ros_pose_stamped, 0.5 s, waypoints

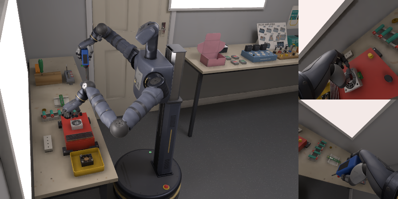R 421 -225 322, 4 -3 -100, 99 -10 4, 35, tips 17 17 124, 22 67 126, 3 67 126, -12 54 120, -28 60 109. L 545 137 111, 1 4 -100, -100 -7 -2, 0, tips 17 -35 106, 20 -54 108, 6 -44 68, -10 -41 61, -21 -40 55. Camera 574 1500 1041, -29 -81 -51, -95 30 7
right_pose: {position: {x: 0.4207, y: -0.2251, z: 0.3223}, orientation: {x: 0.742, y: 0.670, z: 0.006, w: 0.024}}
right_gripper: {position: 0.0355}
right_thumb: {thumb_x: 0.0166, thumb_y: 0.0166, thumb_z: 0.1240}
right_index: {index_x: 0.0216, index_y: 0.0670, index_z: 0.1262}
right_middle: {middle_x: 0.0030, middle_y: 0.0671, middle_z: 0.1256}
right_ring: {ring_x: -0.0119, ring_y: 0.0541, ring_z: 0.1198}
right_little: {little_x: -0.0276, little_y: 0.0603, little_z: 0.1091}
left_pose: {position: {x: 0.5451, y: 0.1369, z: 0.1106}, orientation: {x: -0.733, y: 0.680, z: 0.010, w: 0.020}}
left_gripper: {position: 0.0000}
left_thumb: {thumb_x: 0.0172, thumb_y: -0.0347, thumb_z: 0.1061}
left_index: {index_x: 0.0195, index_y: -0.0538, index_z: 0.1080}
left_middle: {middle_x: 0.0063, middle_y: -0.0436, middle_z: 0.0680}
left_ring: {ring_x: -0.0098, ring_y: -0.0408, ring_z: 0.0606}
left_little: {little_x: -0.0213, little_y: -0.0402, little_z: 0.0550}

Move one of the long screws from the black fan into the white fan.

right_pose: {position: {x: 0.4205, y: -0.2247, z: 0.3235}, orientation: {x: 0.741, y: 0.671, z: 0.006, w: 0.025}}
right_gripper: {position: 0.0200}
right_thumb: {thumb_x: 0.0179, thumb_y: 0.0576, thumb_z: 0.1100}
right_index: {index_x: 0.0200, index_y: 0.0419, index_z: 0.1171}
right_middle: {middle_x: 0.0046, middle_y: 0.0514, middle_z: 0.1197}
right_ring: {ring_x: -0.0115, ring_y: 0.0526, ring_z: 0.1193}
left_pose: {position: {x: 0.5449, y: 0.1366, z: 0.0967}, orientation: {x: -0.731, y: 0.683, z: 0.009, w: 0.020}}
left_gripper: {position: 0.0001}
left_thumb: {thumb_x: 0.0172, thumb_y: -0.0334, thumb_z: 0.1065}
left_index: {index_x: 0.0192, index_y: -0.0542, index_z: 0.1081}
left_middle: {middle_x: 0.0063, middle_y: -0.0435, middle_z: 0.0686}
left_ring: {ring_x: -0.0099, ring_y: -0.0410, ring_z: 0.0603}
left_little: {little_x: -0.0210, little_y: -0.0402, little_z: 0.0550}
